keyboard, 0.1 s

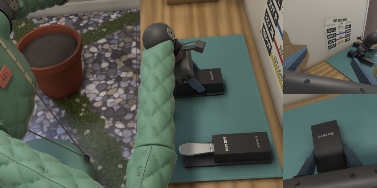R 91 843 765, 53 85 1, 1 0 -100, 60. L -56 602 1189, 76 7 -64, -63 29 -72, 110. Base. Camera 1691, -7 76 65, 100 10 0

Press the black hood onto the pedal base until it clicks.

R> r4 x10 L> d1
